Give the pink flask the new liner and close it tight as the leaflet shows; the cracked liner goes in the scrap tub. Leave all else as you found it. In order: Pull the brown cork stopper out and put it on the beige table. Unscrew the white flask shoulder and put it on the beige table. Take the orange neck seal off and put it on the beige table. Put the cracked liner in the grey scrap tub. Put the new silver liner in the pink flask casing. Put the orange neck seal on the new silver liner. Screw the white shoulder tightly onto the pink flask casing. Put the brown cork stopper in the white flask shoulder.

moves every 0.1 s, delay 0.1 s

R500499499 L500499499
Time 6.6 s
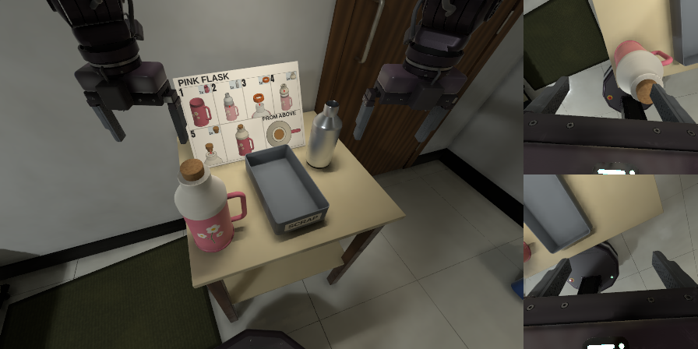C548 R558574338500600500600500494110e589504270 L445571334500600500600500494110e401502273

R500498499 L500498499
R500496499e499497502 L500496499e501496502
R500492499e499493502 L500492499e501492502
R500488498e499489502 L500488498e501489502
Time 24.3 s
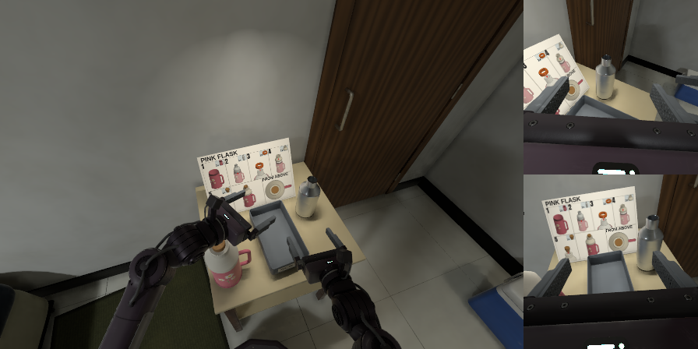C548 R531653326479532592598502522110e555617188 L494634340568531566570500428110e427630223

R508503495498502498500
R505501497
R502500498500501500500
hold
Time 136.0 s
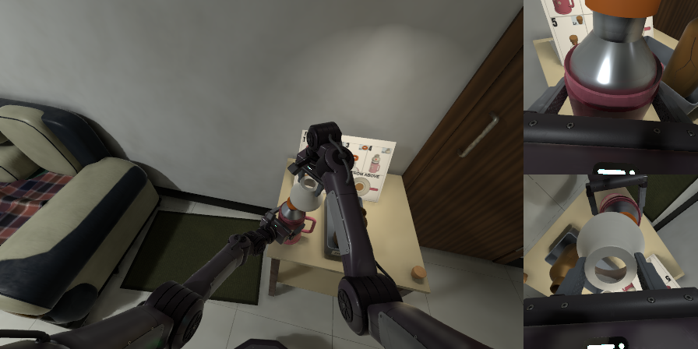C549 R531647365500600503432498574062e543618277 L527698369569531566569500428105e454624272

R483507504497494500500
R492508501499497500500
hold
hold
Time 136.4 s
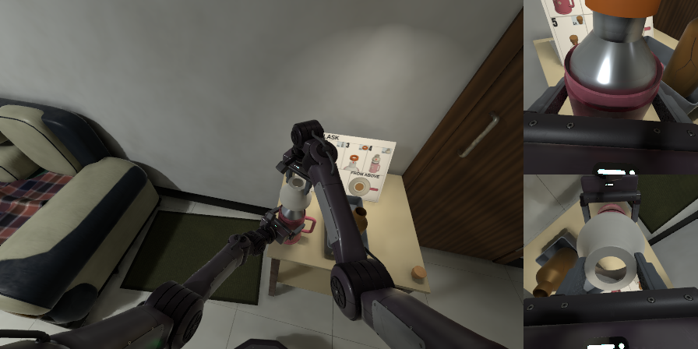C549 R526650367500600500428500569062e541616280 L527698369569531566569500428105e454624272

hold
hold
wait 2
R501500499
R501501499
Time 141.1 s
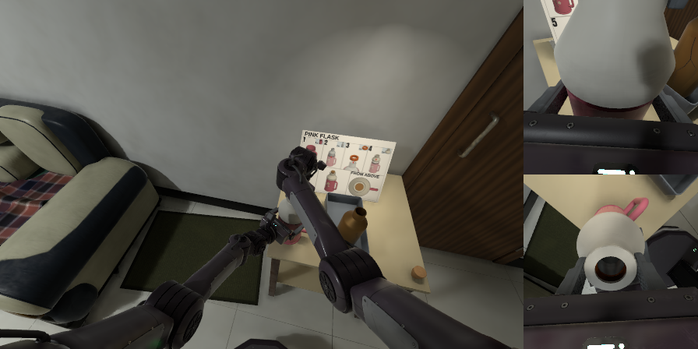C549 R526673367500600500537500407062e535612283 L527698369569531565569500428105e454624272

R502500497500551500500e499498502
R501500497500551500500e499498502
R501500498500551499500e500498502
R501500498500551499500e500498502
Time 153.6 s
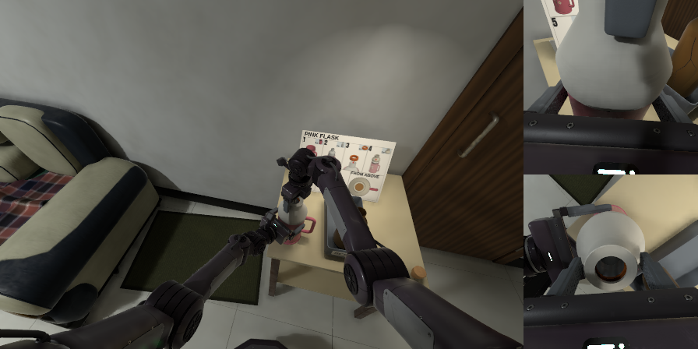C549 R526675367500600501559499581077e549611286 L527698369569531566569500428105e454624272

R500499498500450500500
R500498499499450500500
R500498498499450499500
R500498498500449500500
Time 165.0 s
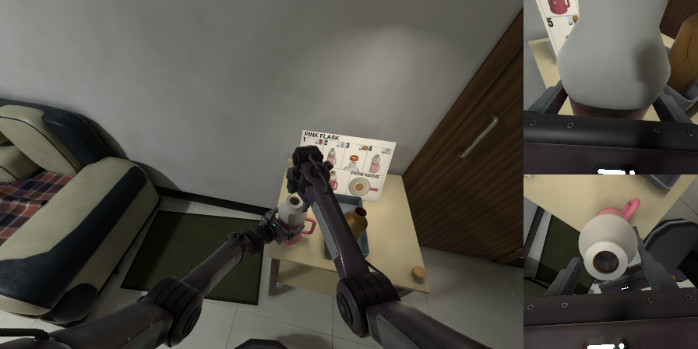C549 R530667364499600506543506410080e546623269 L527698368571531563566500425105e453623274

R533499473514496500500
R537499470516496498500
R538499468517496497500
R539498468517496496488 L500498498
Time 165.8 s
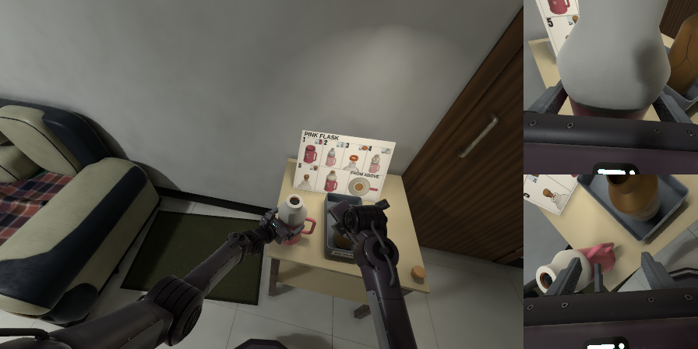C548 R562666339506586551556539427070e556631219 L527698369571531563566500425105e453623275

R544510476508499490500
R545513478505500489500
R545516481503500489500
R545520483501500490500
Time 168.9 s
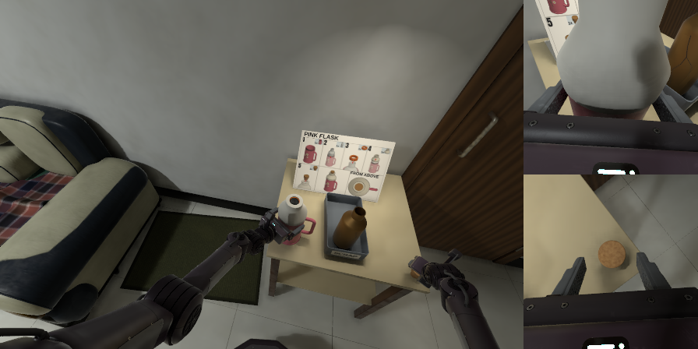C548 R644719321536587535569500427068e585625236 L527698369571531563566500425105e453623275

R505512504500500499464
R502506502
R501501501
hold
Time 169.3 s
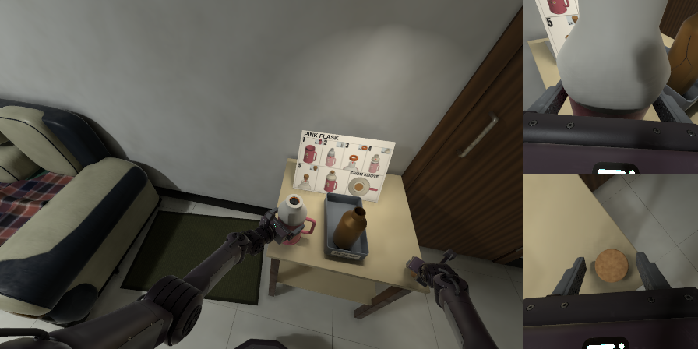C548 R646724323537586535569500427068e585624242 L527698369571531563566500425105e453623275

R499499499
hold
hold
hold
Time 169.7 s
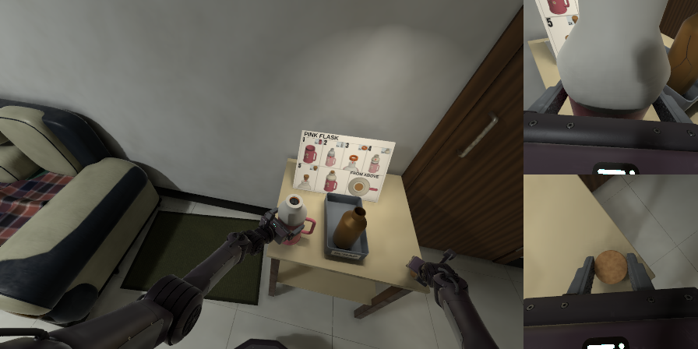C548 R646724323537586535569500427042e585624243 L527698369571531563566500425105e453623275

hold
R498490498
R497480499
R494475500501499499500
R487474500502497498500
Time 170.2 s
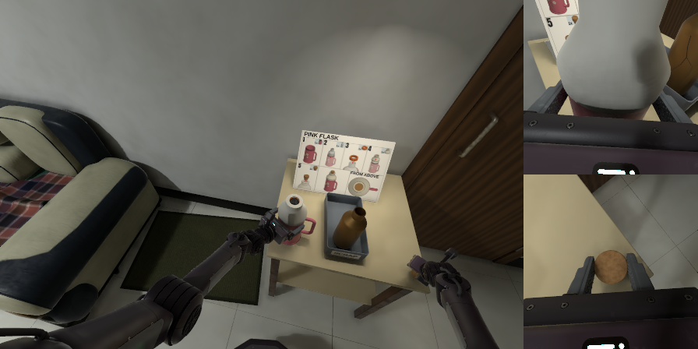C548 R646719323537586535569500428042e585624236 L527698369571531563566500425105e453623275

R477471501504495497500
R469467502506493495500e498500466
R464465502506491494500
R462463502507491494500
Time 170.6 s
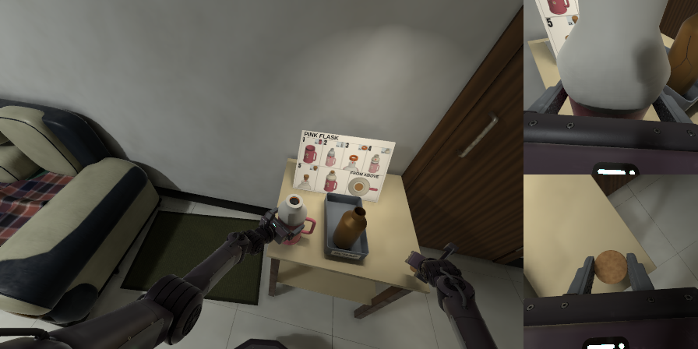C548 R635706324538582543575500434042e584624221 L527698369571531563566500425105e453623275

R460463503508491495500
R460463503508491495500
R460463503508491495500
R460462503508491495500
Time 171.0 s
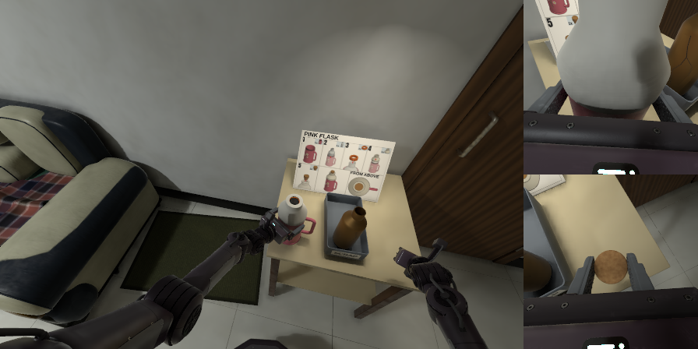C548 R618689326537573557583500445042e582621208 L527698369571531563566500425105e453623275

R460462504508491495500
R460463504508491496500
R458465505507490497500e504493491
R457467508506490497500
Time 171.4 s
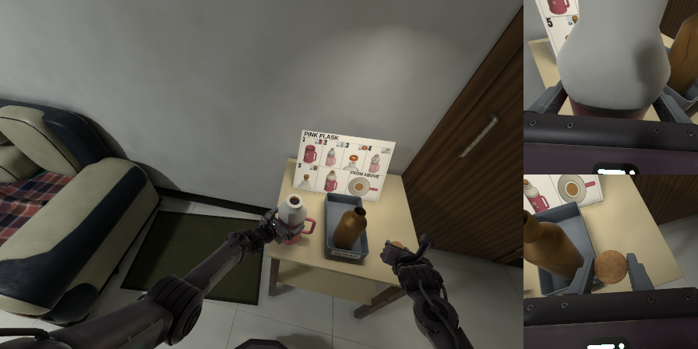C548 R600673328533564570590500457042e583617201 L527698369571531563566500425105e453623275

R456470511504490498500
R454473513502489499500
R453477516500489500500
R453481519498489501500
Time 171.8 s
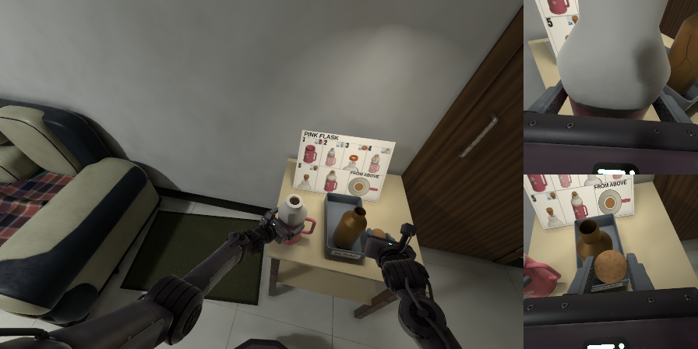C548 R581661334522560577596500472042e583619204 L527698369571531563566500425105e453623275

R452485522496489501500
R452489524494488501500
R454494526491488501500
R455497527490489501500
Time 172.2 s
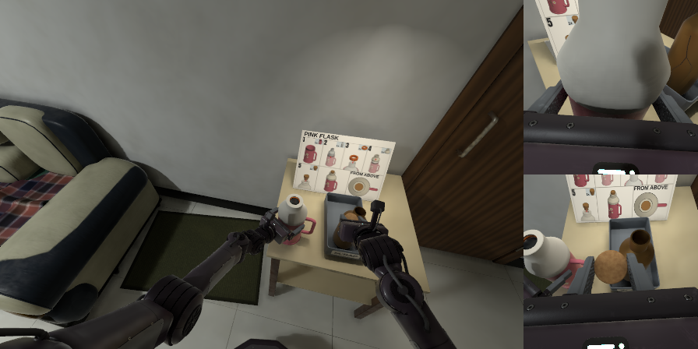C548 R560655345508566575599500489042e579626219 L527698369571531563566500425105e453623275

R456499528489489500500
R456501528488489500500
R456501528488489500500
R457500527489490499500
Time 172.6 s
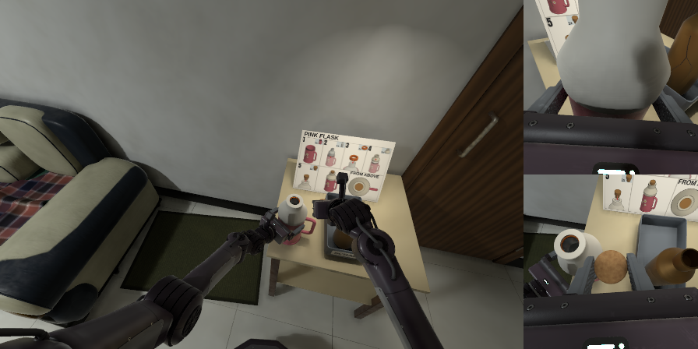C548 R544656356498577564600499504042e568631235 L527698369571531563566500425105e453623274

R463499523490491499500
R471499517492492499500
R482504510496495499500
R492508504498498500500
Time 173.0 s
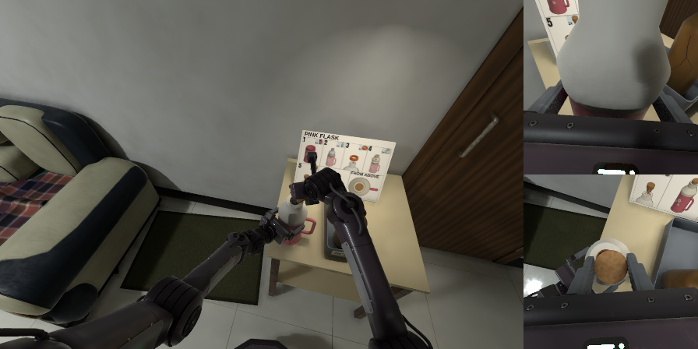C549 R527656368491586550598500519042e554629255 L527698368571531563566500425105e453623274

R498505500
hold
hold
hold
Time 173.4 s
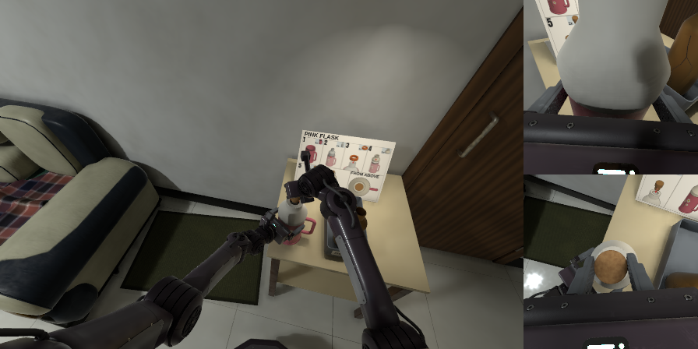C548 R526659368490587549598500520042e553629256 L527698369571531563566500425105e453623274

R500504500
R500509502
R500511501
R500512499
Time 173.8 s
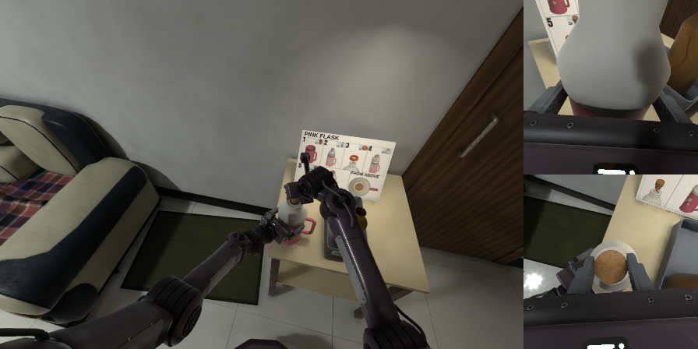C549 R526662369490587549598500520042e555629256 L527698368571531563566500425105e453623274

R499512498
R500510498500500499520
R500506499
R499503499
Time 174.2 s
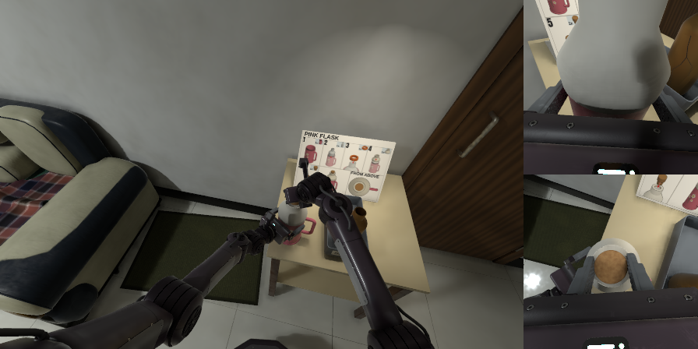C548 R526667369491587549598500520042e556629256 L527698369571531563566500425105e453623274

hold
hold
hold
hold
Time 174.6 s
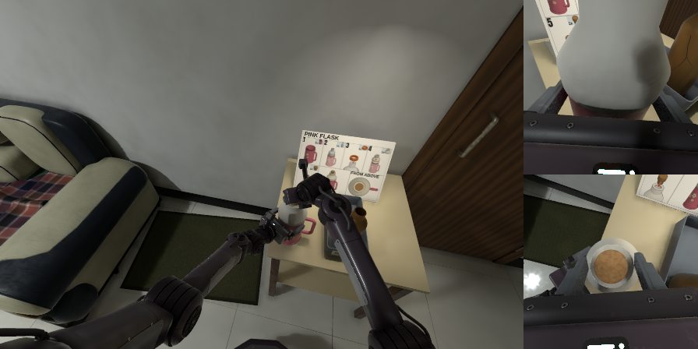C548 R526667369491587549598499520062e556629256 L527698369571531563566500425105e453623274

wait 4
R500499499
hold
hold
R501492495 L499498498500500500514
R502485490
R502479484
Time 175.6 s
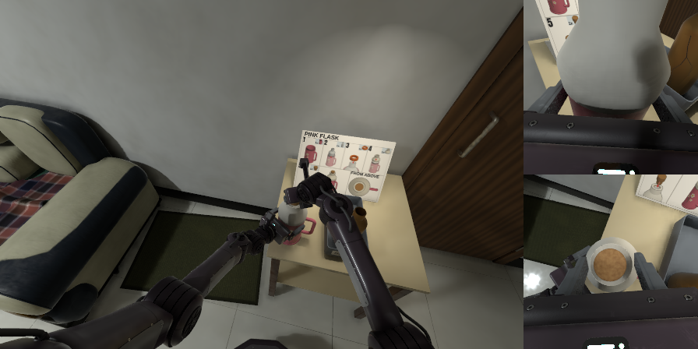C549 R526664367491587549598500520062e556630254 L527698368571531563566500425106e453623274

R503477480
R505478472
R507481465500500500500 L498498497
R507483464 L493496493
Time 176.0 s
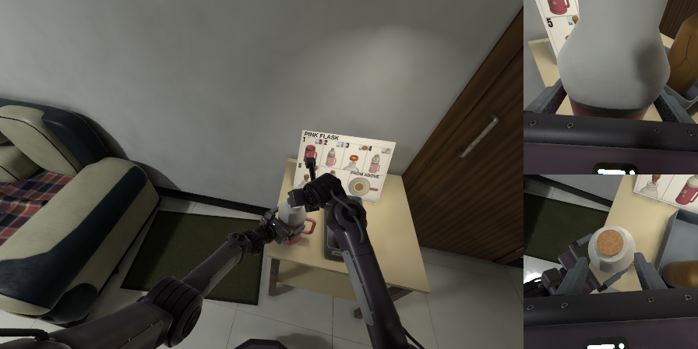C548 R529655356490586549598500520062e553632244 L527698368571531563566500425110e453624273

R507485465 L487494487
R505489472 L483491484
R502492482 L481489482
R501496491 L477486479
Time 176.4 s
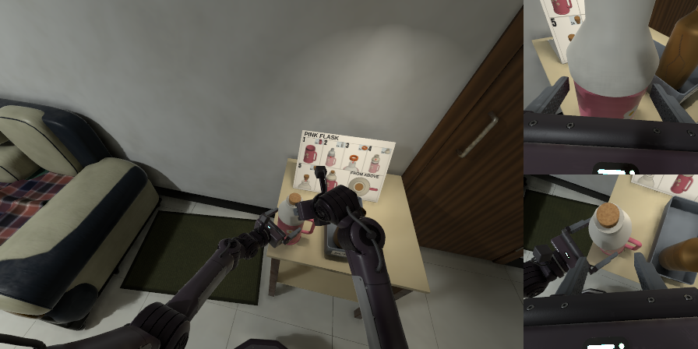C548 R531650344490586549598500520062e551633235 L520694363571531563566500425110e446630261

L473482476
L472478474
L472477474
L478482479
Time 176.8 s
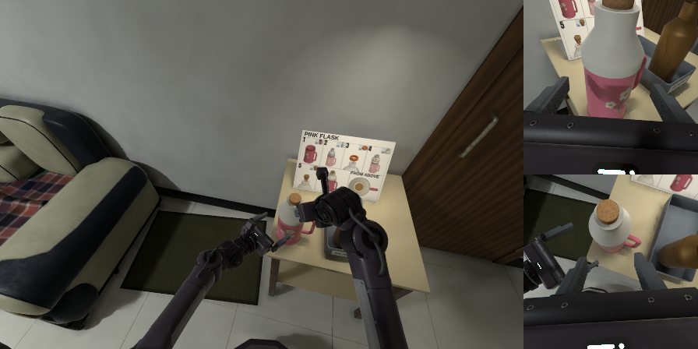C548 R531649344490587549598500520062e550633234 L508686352571532563566500425110e436633242

L485488486
L494494494
L499498499
hold
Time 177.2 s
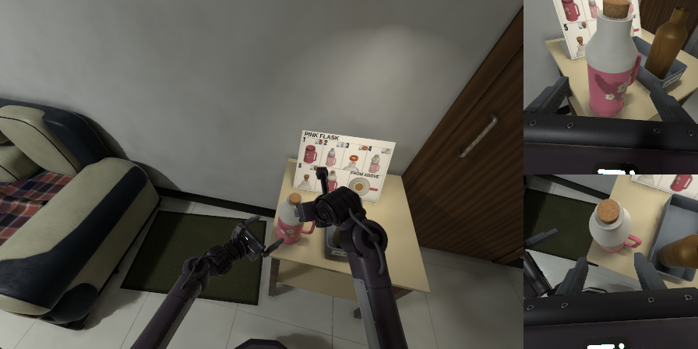C548 R531650344490587549598500520062e551633235 L504683349571531563566500425110e433633238

L500499499
hold
hold
L500500499
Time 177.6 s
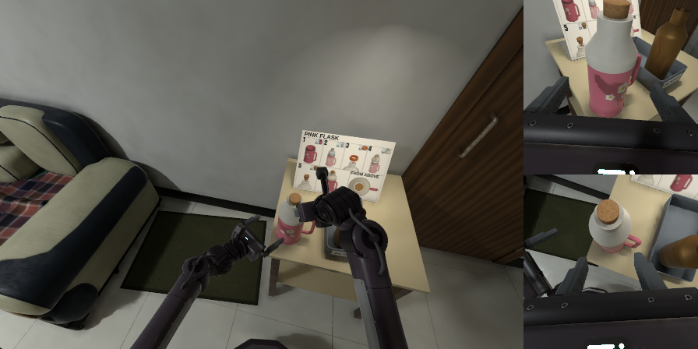C548 R531649344490587549598500520062e551633234 L504682348571531563566500425110e433633238

L500501499
L500500500
hold
hold
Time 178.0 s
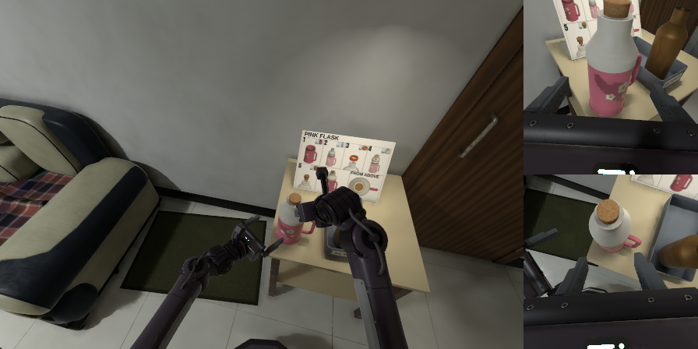C548 R531650344490587549598500520062e551633234 L504683349571531563566500425110e433633238

hold
hold
hold
hold
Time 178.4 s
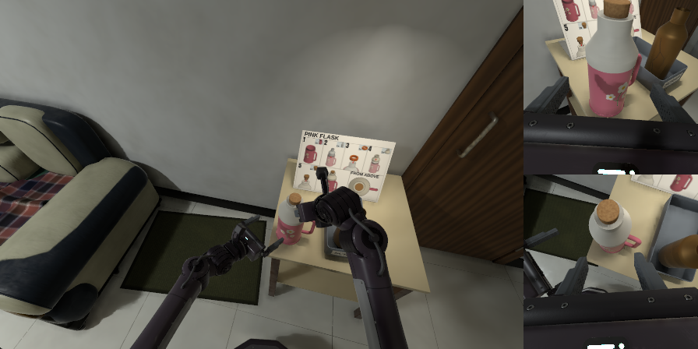C548 R531649344490587549598500520062e551633234 L504683349571531563566500425110e433633238

hold
hold
hold
hold
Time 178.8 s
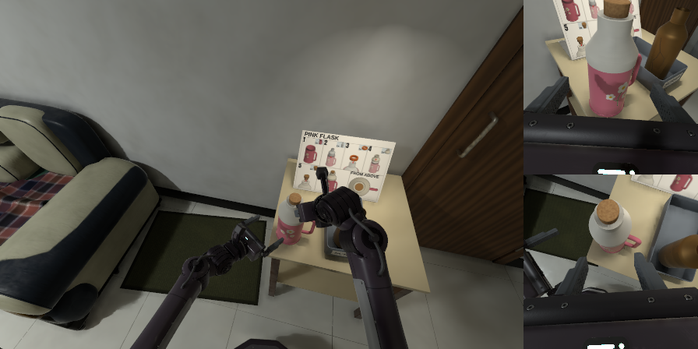C548 R531649344490587549598500520062e551633234 L504683349571531563566500425110e433633238

done
